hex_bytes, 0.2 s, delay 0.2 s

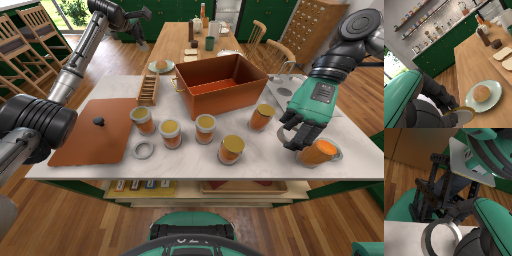R 268 279 195, 0 100 0, -49 0 -87, 63, tips 15 7 124, 24 86 125, 6 85 125, -9 41 57, -21 41 53. L -225 210 644, 0 90 43, 6 43 -90, 0, tips 15 -39 124, 24 -52 126, 6 -53 125, -10 -41 58, -21 -41 52. Base. Head 0 43. Camera 416, 0 79 61, 100 0 0

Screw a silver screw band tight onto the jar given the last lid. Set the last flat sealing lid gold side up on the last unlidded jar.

8008008008008008007F9800800800800800800800800800800800800800800800800800800800800800FFD800800800800800800800800800800800800800800800800800800800800
